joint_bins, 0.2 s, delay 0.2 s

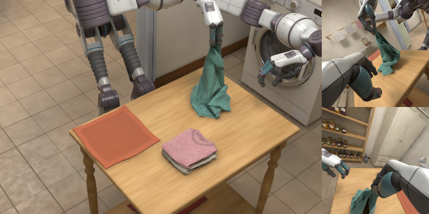R joints 147 14 -85 107 -108 101 -65, 678 162 1089, 12 16 -98, 93 -38 5, 0, tips 20 52 153, 30 63 155, 4 59 153. L joints 109 45 -52 59 123 -101 -79, 825 341 932, -6 -32 -95, 16 93 -32, 45, tips 21 -25 153, 30 -90 154, 6 -91 154. Torso joints 282. Base. Camera 1913 -742 2073, -66 36 -66, 45 89 3

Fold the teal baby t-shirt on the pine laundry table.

131 129 131 123 133 131 123 0 128 128 128 128 128 128 128 128 128 128 127 128 127 129 126 127 98 128 128 128 128 128 128 128 128 128 128 128 128 128
